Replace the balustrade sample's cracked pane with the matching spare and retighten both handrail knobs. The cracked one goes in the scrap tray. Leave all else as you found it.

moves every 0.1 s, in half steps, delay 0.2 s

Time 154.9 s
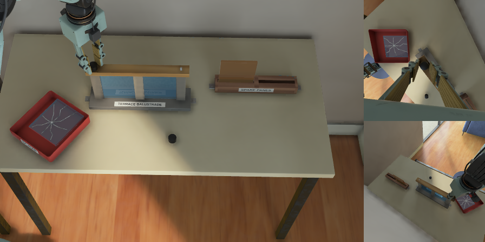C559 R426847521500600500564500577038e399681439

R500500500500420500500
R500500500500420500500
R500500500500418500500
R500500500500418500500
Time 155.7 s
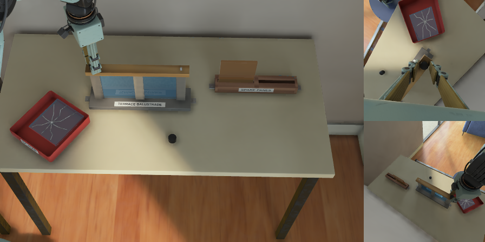C559 R426847521500600500447500585038e399681439

R500500500500420500500
R500500500500418500500
R500500500500420500500
R500500500500420500500
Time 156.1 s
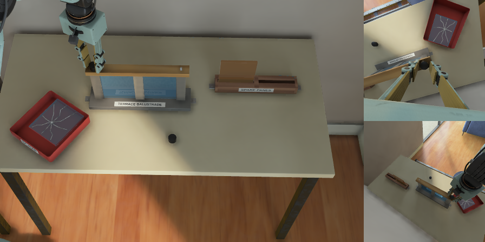C559 R426847521500600500408500539038e399681439

R500500500500420500500
R500500500500418500500
R500500500500418500500
R500500500500420500500
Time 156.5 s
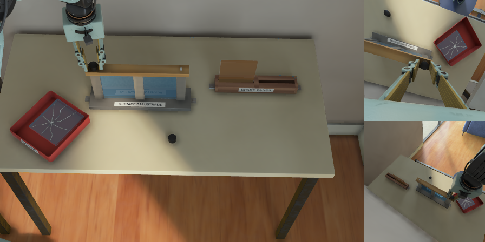C559 R426847521500600500402500478038e399681439

R500500500500420500500
R500500500500420500500
R500500500500420500500
R500500500500420500500
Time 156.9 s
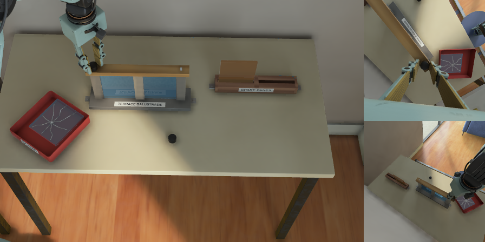C559 R426847521500600500434500425038e399681439

R500498500500418500500
R500498500500418500500
R500500500500420500500
R500500500500420500500
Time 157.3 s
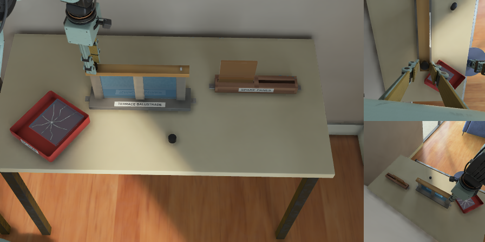C559 R426847521500600500490500401038e399681439

R500500500500420500500
R500500500500420500500
R500500500500420500500
R500500500500424500486
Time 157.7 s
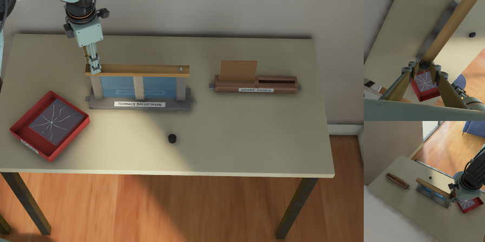C559 R426847521500600500549500413038e399681439

R500500500500450500500
hold
R500500500500498500500
hold
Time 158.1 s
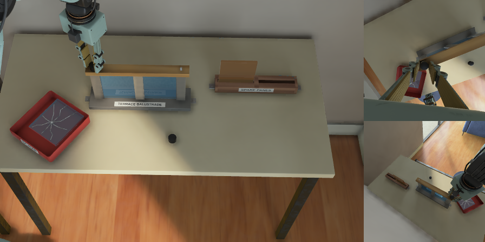C559 R426847521500600500586500449030e399681439

R500500500500500500493
R500500500500500500504
hold
hold
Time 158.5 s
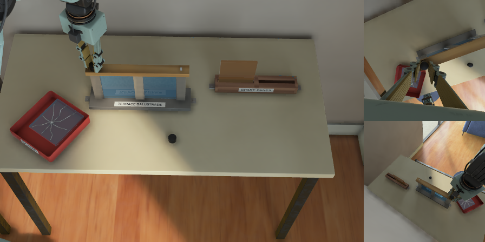C559 R426847521500600500587500450029e399681439

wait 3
R500500500500536500500
R500500500500570500500
R500500500500580500500
R500500500500580500500
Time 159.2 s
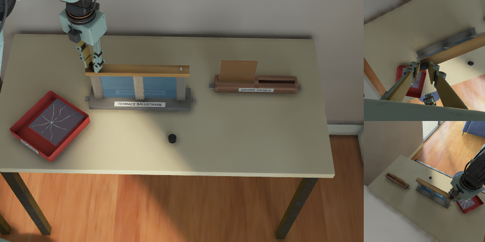C559 R426847521500600500581500441029e399681439

R500500500500580500500
R500500500500582500500
R500500500500582500500
R500500500500580500500
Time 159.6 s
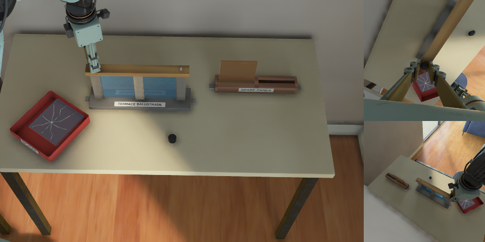C559 R426847521500600500532500405029e399681439

R499500502500580500500
R499500502500580500500
R499500502500580500500
R499500502500582500500
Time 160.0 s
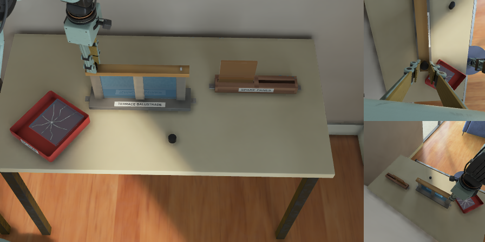C559 R426847521500600500471500404029e399681439

R499500502500582500500
R499500502500580500500
R499500502500580500500
R499500502500580500500
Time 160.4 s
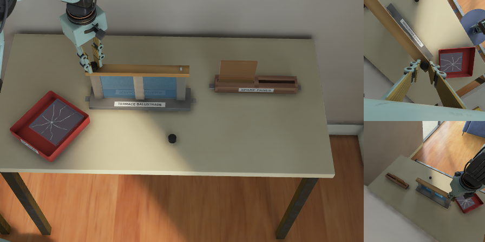C559 R426847521500600500421500439029e399681439

R499500502500582500500
R499500502500582500500
R499500502500580500500
R499500502500580500500
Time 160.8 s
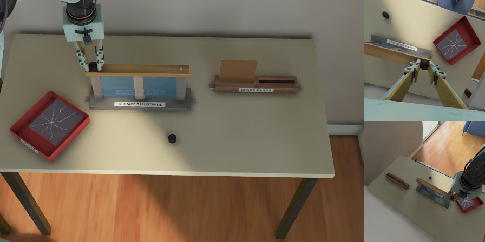C559 R426847521500600500400500497029e399681439

R501500503500580500500
R501500503500580500500
R501500503500582500500
R501500503500582500500
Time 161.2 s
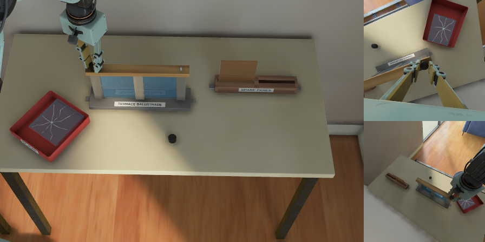C559 R426847521500600500417500555029e399681439

R501500503500580500500
R501500503500580500500
R502500501498580499500
R502500501498580499500
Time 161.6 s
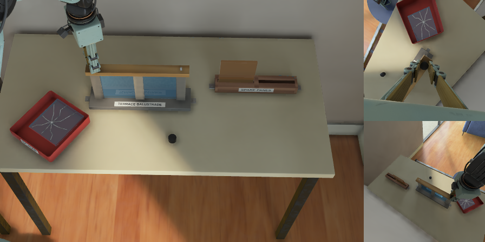C559 R426847521500600500465500594029e399681439

R500500500500582500500
R500500500503576499500
R499500502500554500500
R500500500500484500500
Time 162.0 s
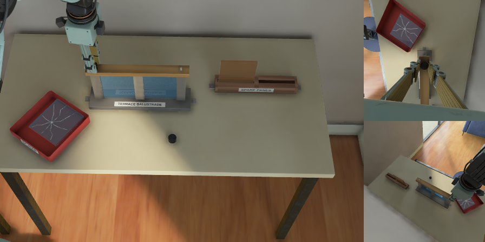C559 R426847521500600500524500597028e400681440

hold
hold
hold
R500500500500496500500
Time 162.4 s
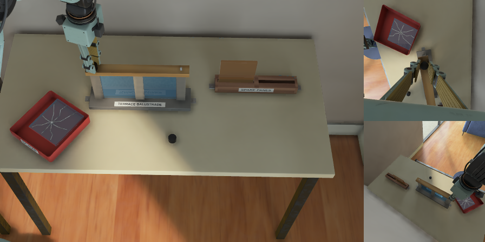C559 R426847521500600500531500595028e399681439

R500500500500500500500
R500500500500512500500
R500500500500520500500
R500500500500516500500
hold
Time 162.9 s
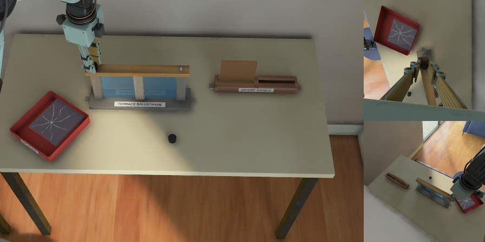C559 R426847521500600500535500594028e399681439

hold
R500500500500506500515
hold
R500500500500504500500
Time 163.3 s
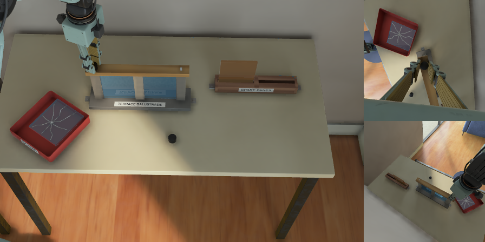C559 R426847521500600500538500592028e399681439

hold
hold
hold
hold
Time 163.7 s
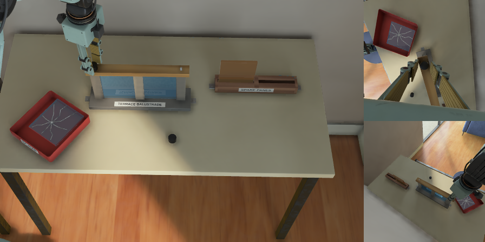C559 R426847521500600500540500592043e399681439

hold
R503474499500488500513
R509452495500474500500
R534448477500458500500
R566468458500448500500
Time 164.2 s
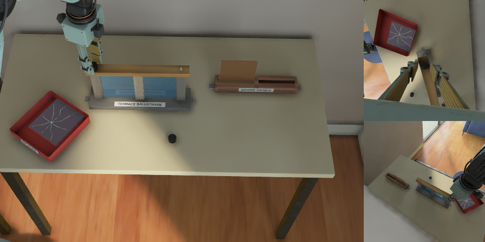C559 R426845521500600500537500593043e399680438

R589484444499446502500
R594494438499446502500
R593508440498446499500
R593516440499446497500
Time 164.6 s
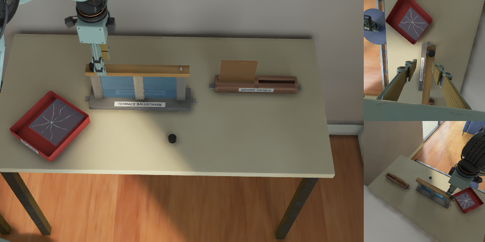C559 R438837513500600501502499600056e404675430

R590526443499446497500
R584540445497446497500
R578556449497444497500
R572570453499444497500
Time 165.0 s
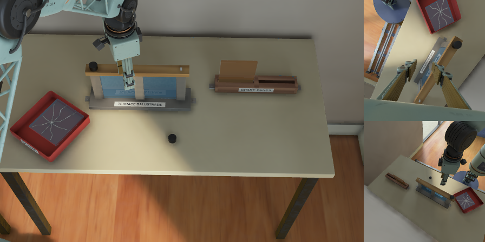C559 R458840500498600501461499592056e416676424

R566580457500446496500
R561588459500446496500
R558592462499446497500
R558592462499448497500
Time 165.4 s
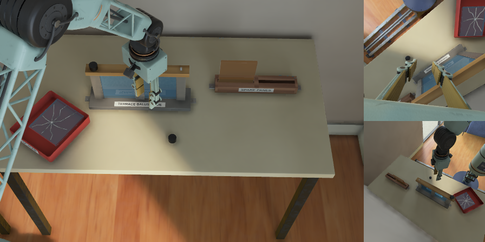C559 R475854489498600500427499568056e429682425

R555590463500450496500
R554584464500452496500
R544568473500460496500
R530548480502472496500
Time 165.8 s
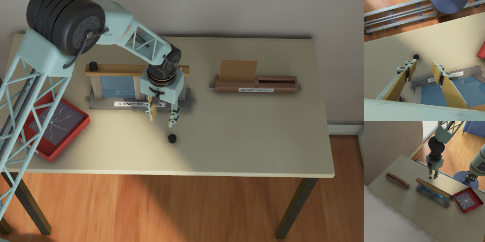C559 R487874481498600500406499533056e444694429

R514524488502486496500
hold
R499500502499500497500
hold
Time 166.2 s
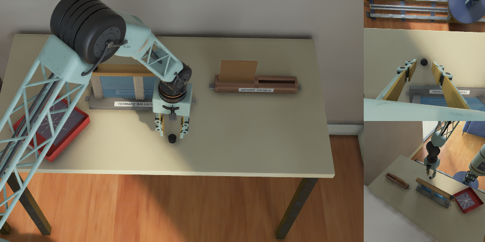C559 R494885476499600500401499512056e452701430

R500504500
R500516500
R499528502
R499534502
